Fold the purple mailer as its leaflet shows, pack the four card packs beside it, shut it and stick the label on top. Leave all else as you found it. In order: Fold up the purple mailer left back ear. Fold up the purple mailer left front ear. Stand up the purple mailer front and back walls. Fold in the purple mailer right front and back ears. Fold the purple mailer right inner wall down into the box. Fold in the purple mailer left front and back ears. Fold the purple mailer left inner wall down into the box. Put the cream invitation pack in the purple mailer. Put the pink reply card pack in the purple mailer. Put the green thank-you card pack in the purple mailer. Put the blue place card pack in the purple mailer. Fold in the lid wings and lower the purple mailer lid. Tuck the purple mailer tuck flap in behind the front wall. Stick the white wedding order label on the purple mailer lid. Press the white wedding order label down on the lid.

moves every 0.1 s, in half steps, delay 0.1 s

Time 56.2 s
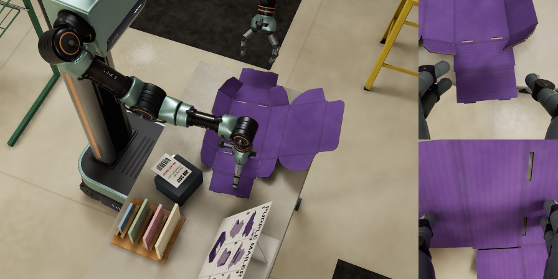C558 R509933487496600503526498597126t500425645i512575647m488574647e437872514 L529908585481577439408508538092t500555645i512446647m488446646e473879663

hold
hold
hold
hold
R499498497 L498500499 B499501499
R502498494 L499500497 B498503498
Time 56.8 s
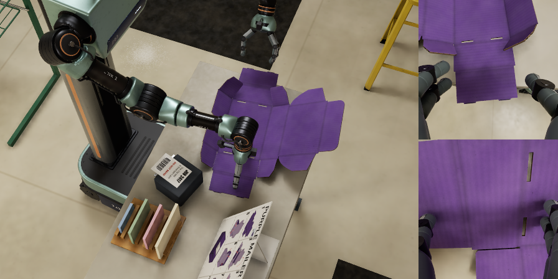C558 R509933487496600503526498597126t500425645i512575647m488574647e437872514 L529908585481577439408508538092t500555645i512446647m488446646e473879663

R506498494500498500500 L499498496500498500500 B496505496
R510498495500496500500 L501496496500496500500 B494507493
R513496494 L501496496 B493509491
R513496492498496499500 L502498494500496500500 B492510490
R516498489498496499500 L503500492500496500500 B492511490
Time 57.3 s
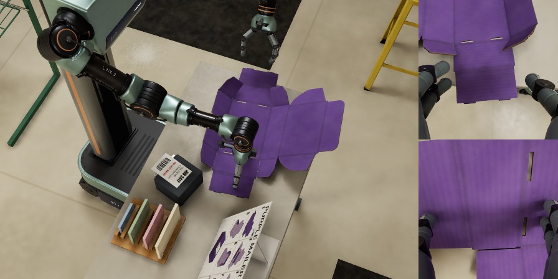C558 R509933487495600503526498597126t500425645i512575647m488574647e437869514 L529908585481577439408508539092t500555645i512446647m488446646e474879664

R516500489500496500500 L503498492501496498500 B492511490
R515498488 L503498492500496500500 B492511490
R512496489501496498500 L501498492500496500500 B492509491
R509496492 L500498494 B494507493
R506498496500498500500 B496506495
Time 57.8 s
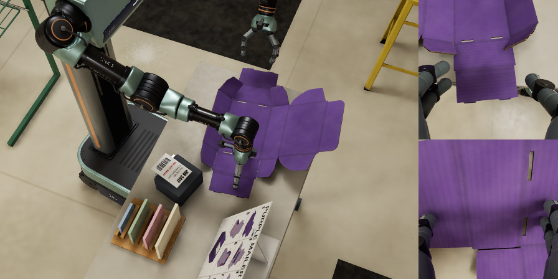C558 R509933487495600503526498597126t500425645i512575647m488574647e439862515 L529908585481577439408508538092t500555645i512446647m488446646e476880666

L499498496500498500500 B497504497
R500498500
hold
hold
hold
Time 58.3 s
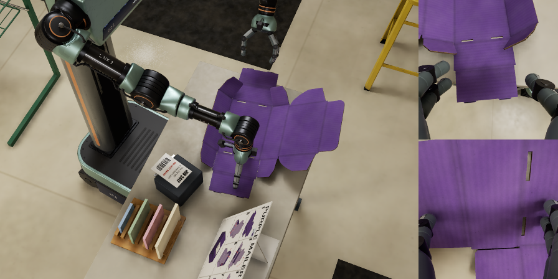C558 R509933488495600503526499597126t500425645i512575647m488574647e440858516 L529908585481577439408508538092t500555645i512446647m488446646e476881666

R496498501
hold
hold
hold
R494502500499500497500
R493508502
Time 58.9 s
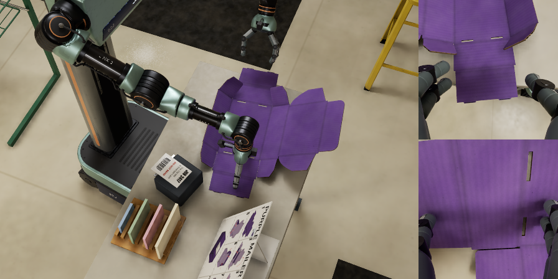C558 R509933488495600503526499597126t500425645i512575647m488574647e439858516 L529908585481577439408508538092t500555645i512446647m488446646e476881666

R493510502497500495500
R491512501497500495500
R491516501499498496500i500499500
R491520501499498497500
R491520503m500499500
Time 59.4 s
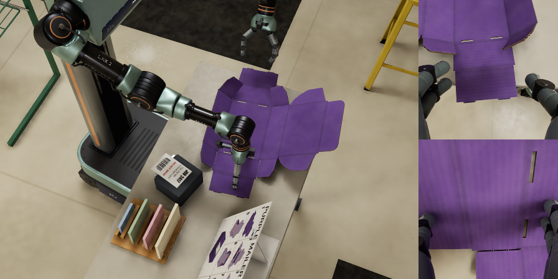C558 R509935488500600500526499597126t500424645i512575646m488575647e436864518 L529908586481577439408508538092t500555645i512446647m488446646e476881666

Rt500501501
R491520501i500498501m500498500
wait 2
R489524501t500502501
R489528503i500497502
R486532504m500498501
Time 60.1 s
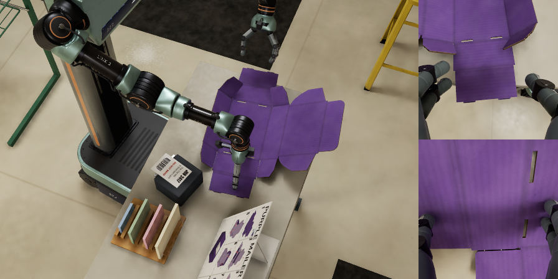C558 R509935488501600500526500597126t500424645i512575646m488575646e436864518 L528908586481577439408508538092t500555645i512446647m488446646e476881666

R486536504t500502501
Rt500503501
Ri500496501m500497501
hold
Rm500497502
R484538503i500495502
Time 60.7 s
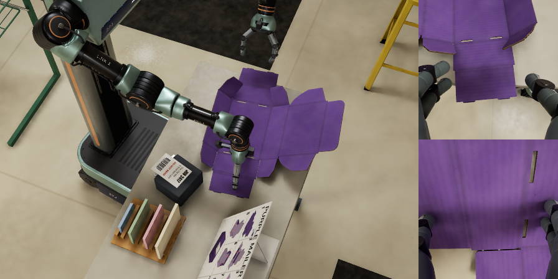C558 R509935488501600500526500597126t500424645i512575646m488575646e436864518 L528908586481577439408508538092t500555645i512446647m488446646e477881666

R484540505t500504502
R482544504
R482546504
Rt500505502i500494503
hold
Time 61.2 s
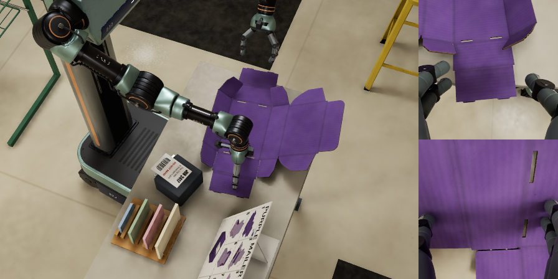C558 R509935488502600500526500597126t500424645i512575646m488575647e436864518 L528908586481577439408508538092t500555645i512446647m488446646e477881666

Rm500496502
Rt500505502
Ri500493503 Lt500508499i500492499m500492499
Lt500521496i500476496m500476496
Rt500506502 Lt500538487i500466490m500461488
Ri500492503 Lt500536484i500462483m500463484
Rm500495501 Lt500525485m500475486
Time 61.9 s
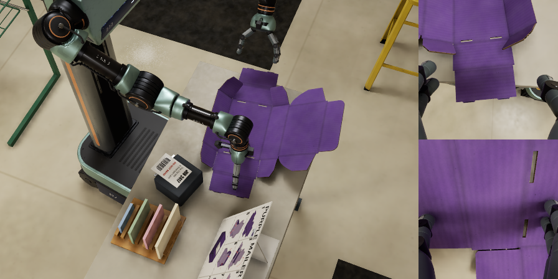C558 R509935488502600500526499597126t500424645i512575646m488575647e436864518 L528908586481577439408508538126t500584638i512418641m488416640e477881666

Rt500506503 Lt500512491i500486491
Rt500507503 Li500495496m500495496
Ri500491503 Lt500505495
Lt500501498i500499499
Rt500508503 L513518487496506505500
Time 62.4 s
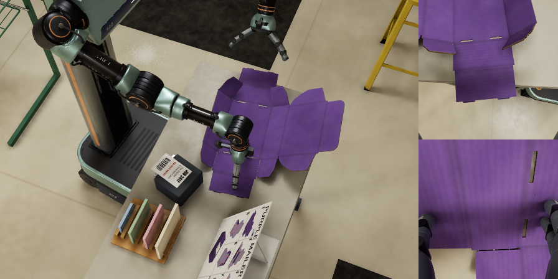C558 R509935488502600500526499597126t500424645i512575646m488574646e436864518 L528908586481577439408508538126t500602626i512399629m488398629e477881666

L531546477489514513500
Rm500495502 L540558469487516519500
Rt500508504i500490504 L538554468490516516500
L535550472491514514500
Rt500509504 L528548467492512512500
